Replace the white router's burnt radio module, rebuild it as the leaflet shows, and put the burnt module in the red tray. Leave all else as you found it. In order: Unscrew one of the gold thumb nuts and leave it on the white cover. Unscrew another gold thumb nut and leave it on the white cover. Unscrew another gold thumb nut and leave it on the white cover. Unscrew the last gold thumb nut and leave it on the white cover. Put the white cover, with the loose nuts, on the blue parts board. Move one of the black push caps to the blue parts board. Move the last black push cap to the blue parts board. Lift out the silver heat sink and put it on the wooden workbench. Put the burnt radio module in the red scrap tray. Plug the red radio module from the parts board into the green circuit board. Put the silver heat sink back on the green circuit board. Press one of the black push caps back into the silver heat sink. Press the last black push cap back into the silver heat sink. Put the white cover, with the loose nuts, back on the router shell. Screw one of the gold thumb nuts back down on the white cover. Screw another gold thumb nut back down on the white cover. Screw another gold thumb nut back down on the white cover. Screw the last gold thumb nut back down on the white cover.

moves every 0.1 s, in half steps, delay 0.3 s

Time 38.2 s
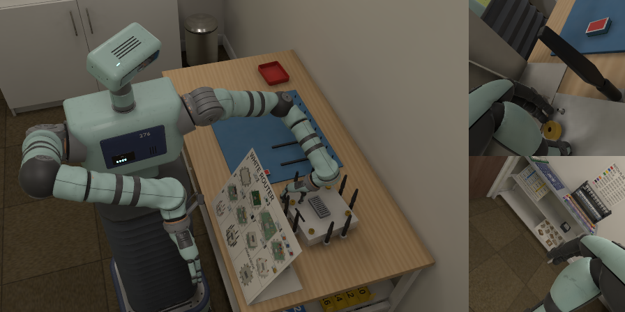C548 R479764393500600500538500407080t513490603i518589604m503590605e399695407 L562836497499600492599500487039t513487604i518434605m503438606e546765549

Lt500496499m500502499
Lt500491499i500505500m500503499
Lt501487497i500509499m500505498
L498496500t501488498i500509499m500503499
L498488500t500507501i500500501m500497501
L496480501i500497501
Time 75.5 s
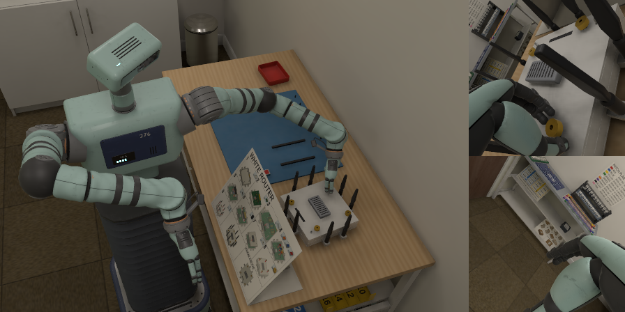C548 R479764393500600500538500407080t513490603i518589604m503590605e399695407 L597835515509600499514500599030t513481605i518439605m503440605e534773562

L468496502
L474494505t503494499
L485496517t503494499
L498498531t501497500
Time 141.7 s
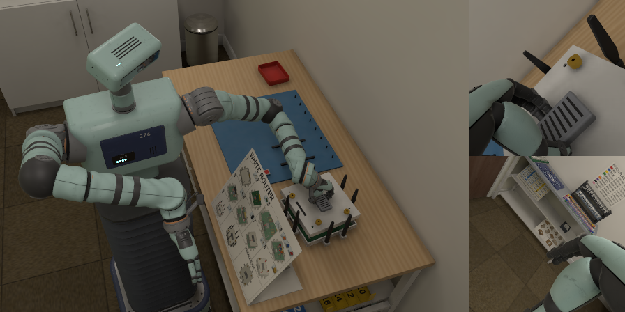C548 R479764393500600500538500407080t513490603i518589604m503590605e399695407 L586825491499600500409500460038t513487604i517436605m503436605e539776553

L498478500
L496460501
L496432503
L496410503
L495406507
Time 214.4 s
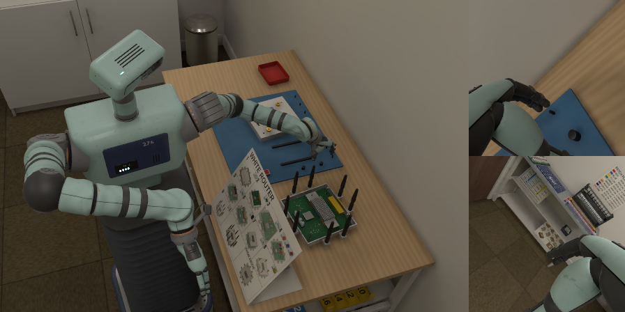C548 R484764385500600500540500408080t513490603i518589604m503590605e404695398 L595829549503600503409504459065t513500604i517423605m504421605e503785569

L455448423t500499500i500501500e516508489
R498498500 L466458415498500502500e532514478
L478470404
L493490400498500502500
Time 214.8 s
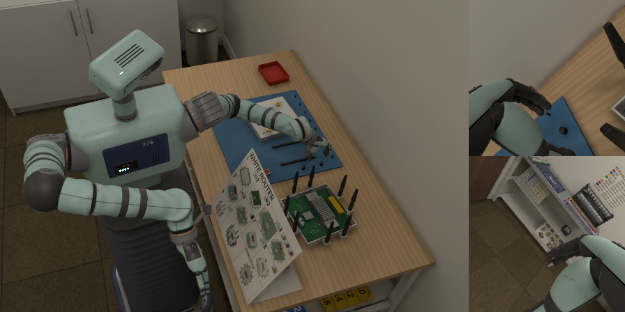C548 R484764385500600500540500408080t513490603i518589604m503590605e404695398 L584816531502600502409503459055t513494605i517427606m504425605e504786568

L510506400498500502500
L520518403
L525526408498500502500e554520431
L524540422
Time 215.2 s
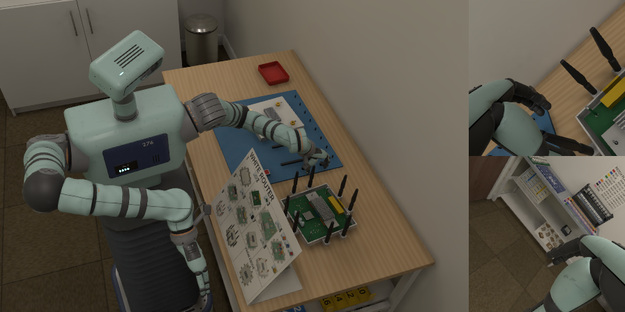C548 R484764385500600500540500408080t513490603i518589604m503590605e404695398 L584815512501600501409501458057t513496604i517426605m504425605e515793556

L517552440
L508548468
L500534490
L498516498
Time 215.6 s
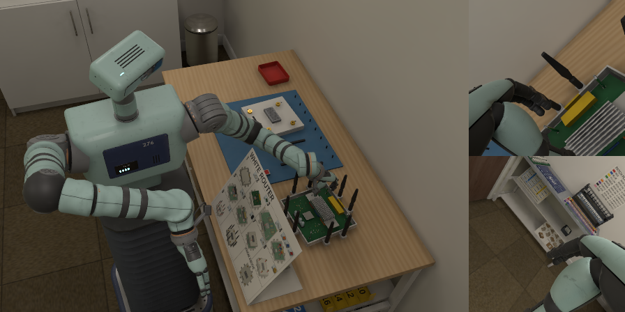C548 R484764385500600500540500408080t513490603i518589604m503590605e404695398 L589824494500600501409500458058t513496604i517426605m504425605e524797543

L496504503
hold
hold
L498506500
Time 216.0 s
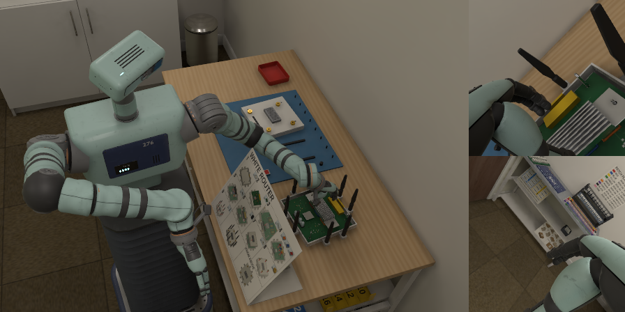C548 R484764385500600500540500408080t513490603i518589604m503590605e404695398 L590829493500600500409500458058t513496604i517426605m504425605e523797542

L498518500
L498532502498502500500
L498542502
L498536502e501496506
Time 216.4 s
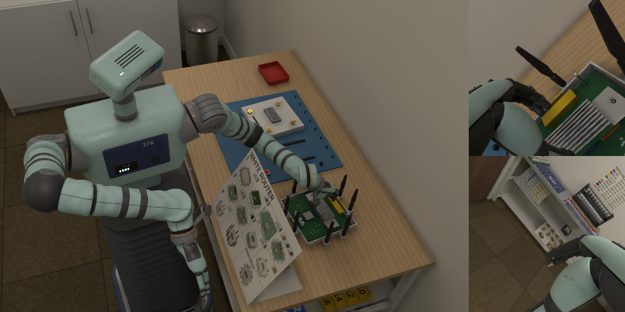C548 R484764385500600500540500408080t513490603i518589604m503590605e404695398 L590832493500600500409500458058t513496604i517426605m504425605e523797542

L496524501
L496510501
hold
hold
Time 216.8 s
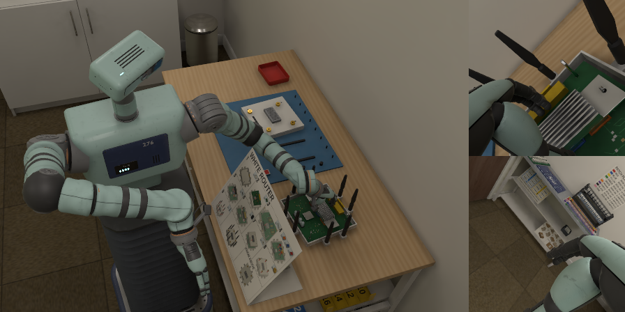C548 R484764385500600500540500408080t513490603i518589604m503590605e404695398 L590840493500600500409500459058t513496604i517426605m504425605e523797544

Lt500497500i500503500m500503500
Lt500494500i500505500m500505500
Li500505500m500505500
Lt500495500i500505500m500505500
Lt500495500i500505500m500505500
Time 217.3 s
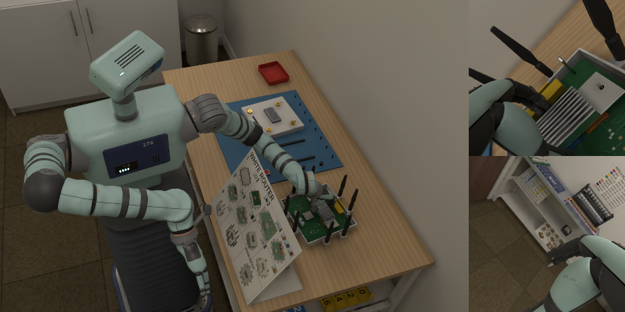C548 R484764385500600500540500408080t513490603i518589604m503590605e404695398 L590840493500600499409499459051t513492604i517430605m504428605e522797544

Li500505500m500505500
Lt500496500i500502500m500505500
Lt499500500m500501500
Lt500490499i500507499m500503499
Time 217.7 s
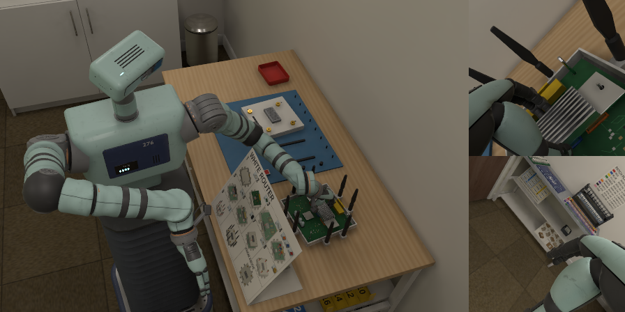C548 R484764385500600500540500408080t513490603i518589604m503590605e404695398 L590840493500600499409499459042t513488604i517434605m504434606e522797544

Lt501479496i500513498m500506498
Lt502472493i500518496m500509497
hold
Lt502473493i499519496m500511498
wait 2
L498484500
L498470500
L498448500
L501426504500502500500
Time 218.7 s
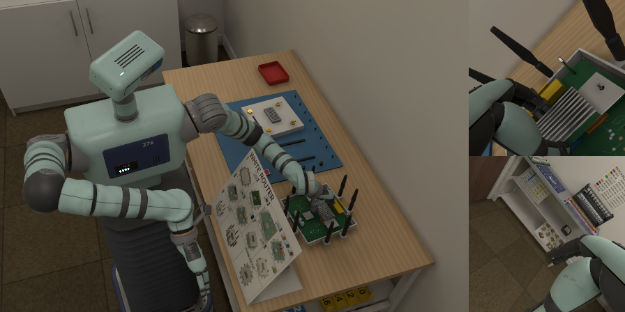C548 R484764385500600500540500408080t513490603i518589604m503590605e404695398 L590839493500600499409500459038t512486605i517436605m504435606e523797544

L513412516500506500500e520480508
L528406529500508500500e528466519
L538406538500512500500t503472492m500509497
L543410543500514500500
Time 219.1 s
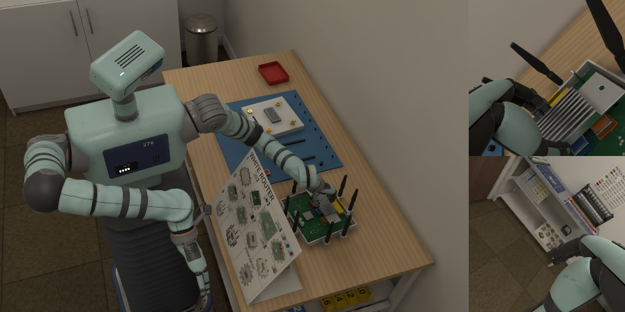C548 R484764385500600500540500408080t513490603i518589604m503590605e404695398 L590828494500600499408499460038t513487605i517436605m504436606e525795544

L543414545502514500500
L545418546502516500500
L555438555500518500500
L562466562500520498500
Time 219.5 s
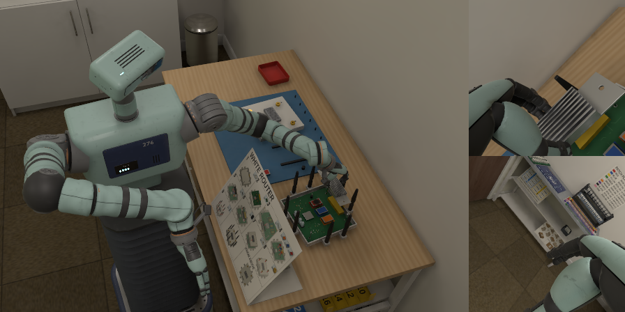C548 R484764385500600500540500408080t513490603i518589604m503590605e404695398 L599809502499600499405499469038t513486604i517436605m503435605e531786550

L560508562500520498500
L556546559500518498500
L548572550500516498500
L541582543500514498500
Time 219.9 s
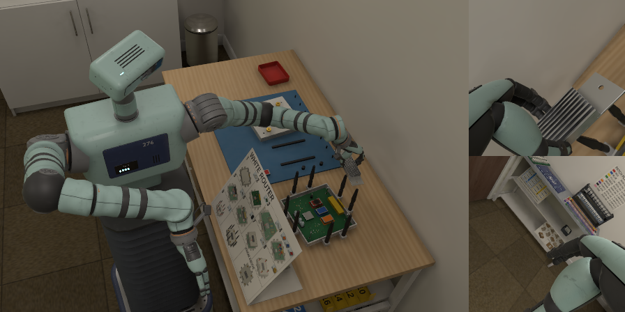C548 R484764385500600500540500408080t513490603i518589604m503590605e404695398 L612799514499600500401499483038t513486604i517436605m503435605e533779553

L536586540502512498500
L536588538502512498500
L531590535500512498500
L524592528500508498500
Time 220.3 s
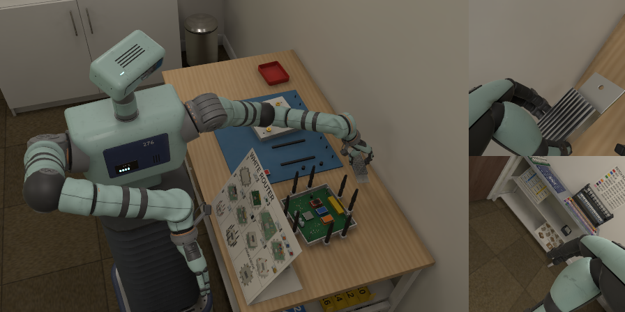C548 R484764385500600500540500408080t513490603i518589604m503590605e404695398 L623815524498600499400498495038t513486604i517436605m503435605e533782551

L511590516502504498500
L499580504
L496558499t501473492
L496538499
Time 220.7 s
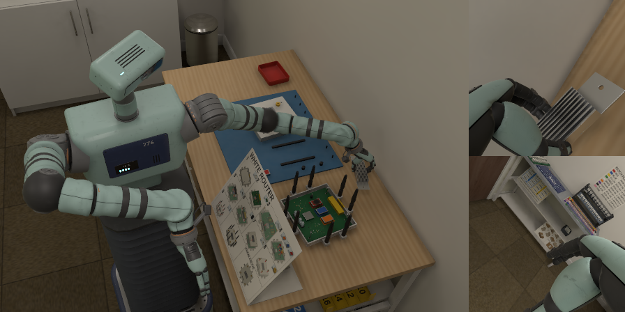C548 R484764385500600500540500408080t513490603i518589604m503590605e404695398 L630835531498600499400498503038t513486604i517436605m503435605e536785545

L494518499
hold
hold
hold
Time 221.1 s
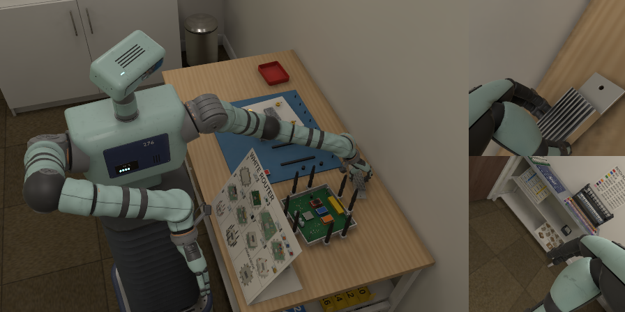C548 R484764385500600500540500408080t513490603i518589604m503590605e404695398 L631847531499600500400499503038t513486604i517436605m503435605e536787541

L498500500t501479495i500514497m500507498
Lt500493499i500505499m500503499
Lt500501500i500499500m500499500
Li500498500m500498500
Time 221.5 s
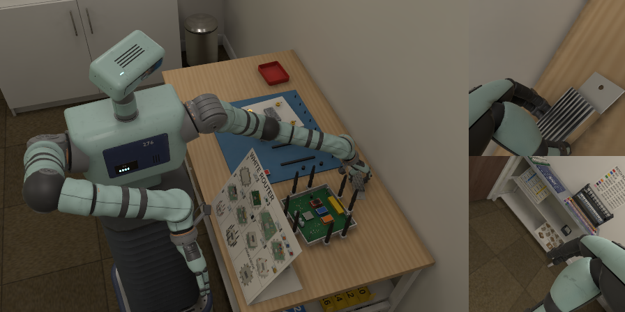C548 R484764385500600500540500408080t513490603i518589604m503590605e404695398 L630847531499600500400499503039t513487604i517436605m503435605e536787541

Lt500501500i500498500m500498500
Lt500501500i500498500m500497500
Lt500506500i500495500m500495500
Lt500510500i500492500m500492500
